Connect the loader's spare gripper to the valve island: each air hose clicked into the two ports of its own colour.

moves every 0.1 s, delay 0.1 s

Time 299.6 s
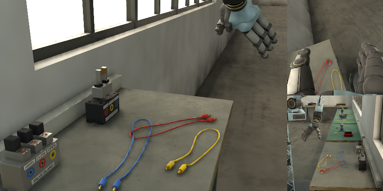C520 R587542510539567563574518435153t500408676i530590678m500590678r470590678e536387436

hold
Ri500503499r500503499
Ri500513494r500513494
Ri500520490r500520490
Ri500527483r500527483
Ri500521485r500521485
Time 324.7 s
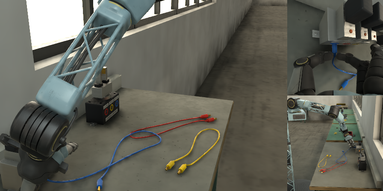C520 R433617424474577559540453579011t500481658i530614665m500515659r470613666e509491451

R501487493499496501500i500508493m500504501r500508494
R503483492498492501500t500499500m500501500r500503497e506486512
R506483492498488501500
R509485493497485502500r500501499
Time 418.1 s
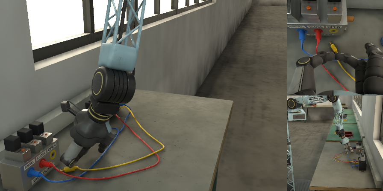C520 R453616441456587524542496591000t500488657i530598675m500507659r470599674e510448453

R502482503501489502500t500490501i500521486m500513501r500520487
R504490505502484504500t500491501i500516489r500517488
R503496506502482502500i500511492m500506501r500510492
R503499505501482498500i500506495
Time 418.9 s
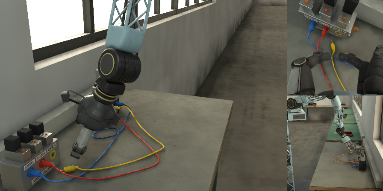C520 R454610444458590506500493600020t500477658i530623659m500520660r470624657e515437455

R493508500501493493500i500502498
R493509500501495496500
hold
hold
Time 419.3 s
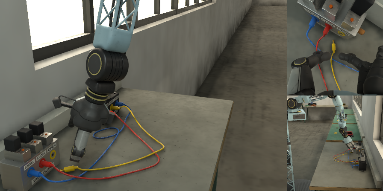C520 R452613445464593504492493599020t500477658i530625656m500520660r470624657e511438450

hold
hold
R501507499500499499500
R502515499500497498500
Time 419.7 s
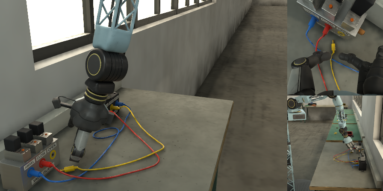C520 R452613445464593504492493599020t500477658i530625656m500520660r470624657e511438449

R502523500
R501525500
R500522500
R500515500t500502500m500498500
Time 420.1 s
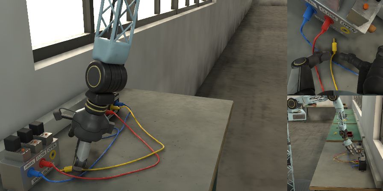C520 R453623444465594503489493599020t500477658i530625656m500520660r470624657e509447450

R500509500t500505500m500495500
R501506500t500505500
Rt500504500m500495500
Rt500504500m500495500
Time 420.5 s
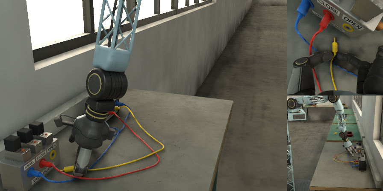C520 R453626444465594503489493599012t500481658i530625656m500516660r470624657e508450451

Rm500495500
Rt500504500m500495500
Rt500504500m500495500
Rt500505500m500501500
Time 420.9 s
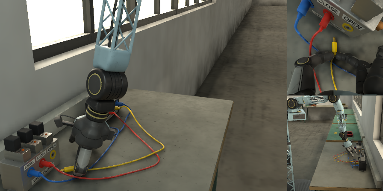C520 R453626444465594503489493599004t500484659i530625656m500511660r470624657e509450451

Rt500505499m500501499
Rt500506499m500501499
Rt500506499
R500499500
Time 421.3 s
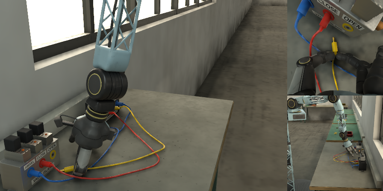C520 R453626444465594503489493599002t500488659i530625656m500513661r470624657e509450451

R500496500t500501498
R500492500t500503497i500497503m500494497r500498502
R502484500t500505496i500493506m500490495r500493506
R504478500t500507495i500493506m500489494r500493506
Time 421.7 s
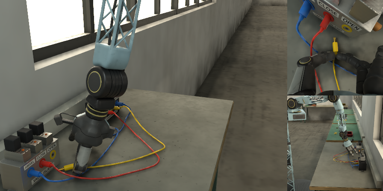C520 R453624444465594503489493599001t500489659i530624658m500513660r470623658e509449450

R505478501t500505497i500492506m500493497r500492506
R504483501t500503497i500492506m500496498r500492506
R502491500i500492506r500492506
R501497500i500492505r500492505
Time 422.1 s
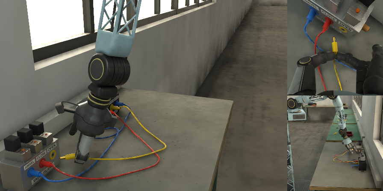C520 R455616445465594503489493599000t500488659i530614666m500512659r470613666e511441450

Ri500494504r500494504
hold
Ri500495502r500496502
Ri500497501r500497501
R500500499500504501500i500497501r500498501
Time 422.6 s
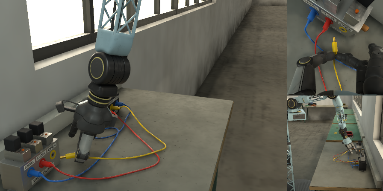C520 R455616445465594503489493599000t500488659i530606671m500512659r470606671e511440450

R500501498500508501500i500499501r500499501
R500501496500513501500
R498501495501517502500i500499501m500495498r500498501
R498502494501518502500t500505497i500497502r500497501
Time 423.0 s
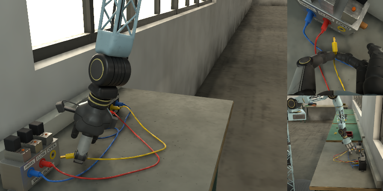C520 R455616444465593507503493600000t500488659i530603672m500512659r470603672e508440447

R499502495501518501500i500495502m500494498r500496502
R499502495501518501500t500506497i500495502m500493497r500495502
R499501495501518502500t500507496i500496502m500492496r500495502
R499502495501517502500i500497501m500491495r500496502
